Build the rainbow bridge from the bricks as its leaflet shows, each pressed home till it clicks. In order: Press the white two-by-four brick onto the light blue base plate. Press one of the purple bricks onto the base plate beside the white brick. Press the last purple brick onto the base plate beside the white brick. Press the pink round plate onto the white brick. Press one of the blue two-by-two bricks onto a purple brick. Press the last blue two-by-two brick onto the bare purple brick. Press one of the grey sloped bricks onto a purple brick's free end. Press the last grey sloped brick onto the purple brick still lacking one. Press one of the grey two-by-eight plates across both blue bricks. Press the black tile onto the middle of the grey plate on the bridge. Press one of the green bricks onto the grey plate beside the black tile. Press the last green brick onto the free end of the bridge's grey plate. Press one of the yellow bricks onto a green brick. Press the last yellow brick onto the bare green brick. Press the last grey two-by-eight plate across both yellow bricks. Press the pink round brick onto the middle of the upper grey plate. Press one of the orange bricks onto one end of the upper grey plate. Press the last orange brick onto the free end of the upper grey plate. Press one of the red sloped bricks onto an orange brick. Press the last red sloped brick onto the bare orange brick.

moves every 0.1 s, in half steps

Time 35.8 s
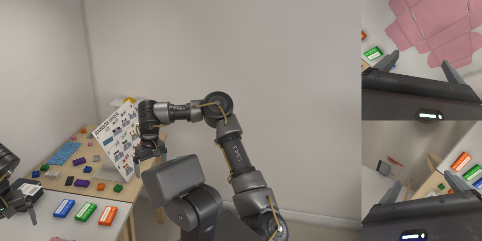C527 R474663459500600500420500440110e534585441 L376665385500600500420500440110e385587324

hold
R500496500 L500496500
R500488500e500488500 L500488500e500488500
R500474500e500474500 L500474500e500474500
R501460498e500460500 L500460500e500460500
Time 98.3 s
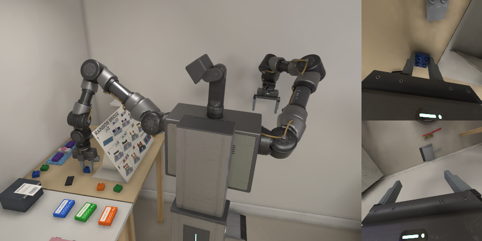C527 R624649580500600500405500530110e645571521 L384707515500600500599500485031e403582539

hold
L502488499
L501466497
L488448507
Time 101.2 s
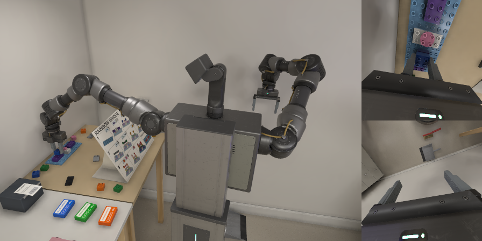C527 R624649580500600500405500530110e645571521 L335699544500600500599500485031e394596534

L503502497
L504502498
L503502503
L500502504
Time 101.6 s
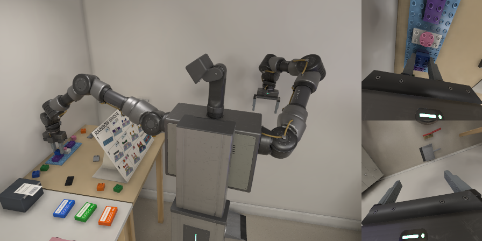C527 R624649580500600500405500530110e645571521 L336699544500600500599500485031e394596534

L496500502
hold
hold
L501502497
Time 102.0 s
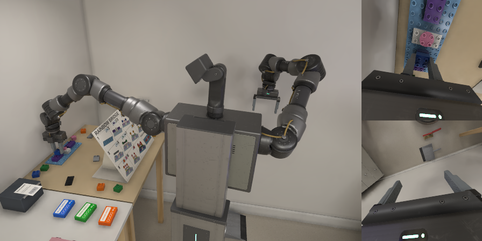C527 R624649580500600500405500530110e645571521 L335699544500600500599500485031e394597534

L501508497
L502516499
L502522499
L502526499
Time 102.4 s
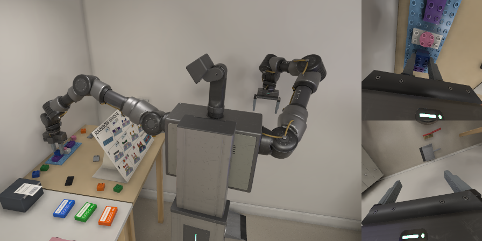C527 R625649580500600500405500530110e645571521 L335700544499600500599501485031e394597534

L502522499
hold
L502514499
L501508497
L501504497
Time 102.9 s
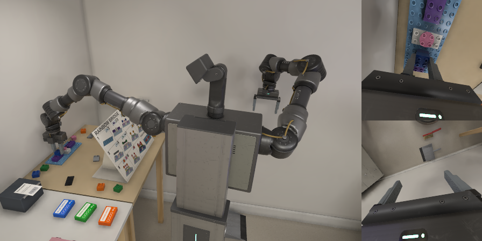C527 R625649580500600500405500530110e645571521 L335700544500600500599501485031e394597534

L502502499
hold
hold
hold
L502502499499500498516
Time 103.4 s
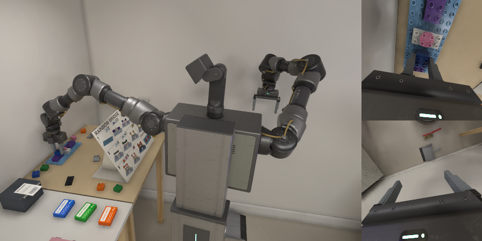C527 R624649580500600500405500530110e645571521 L336700544500600500599500485031e394597534

hold
hold
L500500500500500500500
L500496500
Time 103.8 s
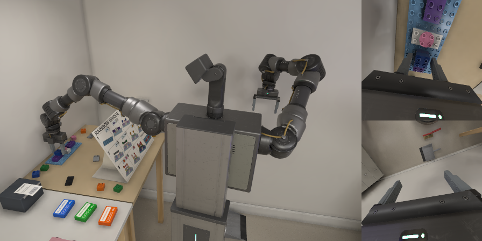C527 R624649580500600500405500530110e645571521 L336701544500600500599500485047e394597534

L499480498
L501462497500502500500
L497448488499516503500
L493448477495530504500
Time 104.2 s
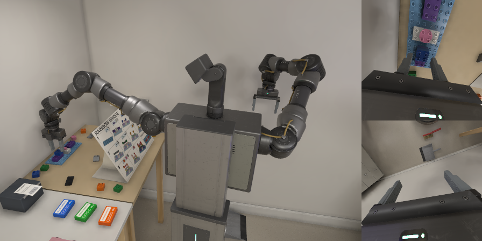C527 R624649580500600500405500530110e645571521 L335693542499600499598501479047e395593534

L484464455492544506500
L478482436492552506500
L473496425492556508500
L472502421492556508500
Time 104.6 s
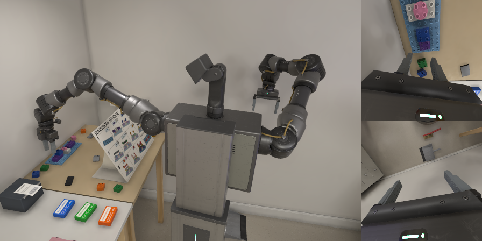C527 R624649580500600500405500530110e645571521 L331690530493600495584503446047e396592534

L472506423492554508500
L473508425490554508500
L473512425490556508500
L474516426490556508500
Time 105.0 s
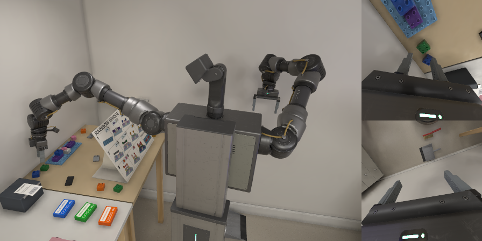C527 R624649580500600500405500530110e645571521 L325692515486599493558503419047e394596533

L478520436492550506500
L480522447493542505500
L488522466495532504500
L493522479497522503500
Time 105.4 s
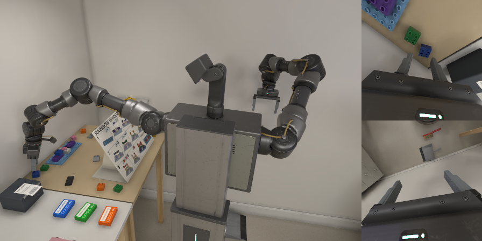C527 R624649580500600500405500530110e645571521 L322696506481598494534501406047e390603530

L496512491497512503500
L498506496
L500500500500500500500
hold
